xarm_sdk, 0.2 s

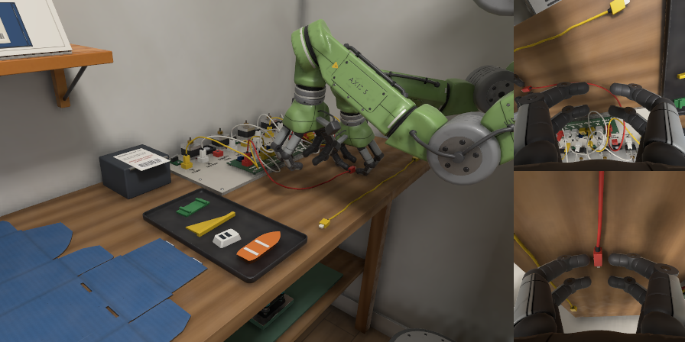R 390 -60 4, -2 -30 -95, 100 -7 0, 23, tips 18 -20 130, 18 20 130, -18 20 130, -18 -20 131. L 404 180 88, 12 -12 -99, 34 94 -7, 26, tips 18 21 131, 18 -21 131, -18 -22 131, -18 21 131. Base. Camera -28 831 416, 60 -69 -41, -75 -66 1
right.set_servo_cartesian([390.2, -59.6, 3.8, -180.0, 17.7, 85.9])
right.set_gripper_position(157)
right.move_thumb(18.1, -19.7, 130.0)
right.move_index(18.4, 19.6, 129.9)
right.move_middle(-18.4, 19.7, 130.3)
right.move_ring(-18.4, -19.9, 130.6)
left.set_servo_cartesian([404.3, 179.9, 88.4, -175.9, 8.8, 160.5])
left.set_gripper_position(177)
left.move_thumb(18.1, 20.9, 130.8)
left.move_index(18.4, -21.4, 130.8)
left.move_middle(-18.4, -21.6, 130.8)
left.move_ring(-18.4, 21.2, 130.6)
base.move(0.0, 0.0, 0.0)

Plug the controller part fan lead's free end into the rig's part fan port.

right.set_servo_cartesian([390.1, -59.9, 2.7, -179.9, 17.8, 85.9])
right.set_gripper_position(120)
right.move_thumb(18.2, -15.8, 131.0)
right.move_index(18.4, 16.6, 130.9)
right.move_middle(-18.4, 16.2, 130.3)
right.move_ring(-18.4, -15.9, 130.6)
left.set_servo_cartesian([404.5, 179.9, 88.3, -175.8, 8.8, 160.5])
left.set_gripper_position(178)
left.move_thumb(18.1, 21.4, 130.7)
left.move_index(18.4, -22.1, 130.9)
left.move_middle(-18.4, -22.2, 130.7)
left.move_ring(-18.4, 21.3, 130.5)
